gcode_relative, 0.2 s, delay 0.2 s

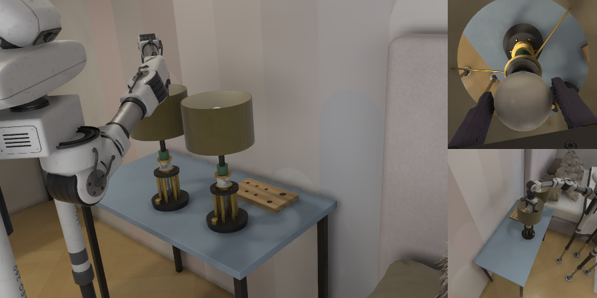R 276 670 401, -1 1 -100, 87 50 0, 67. Base. Camera 658 -878 802, -9 93 -35, 99 7 -8

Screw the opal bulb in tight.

G91 G1 X0.1 Y0.0 Z-0.3 A0.0 B0.0 C6.6 S73.1
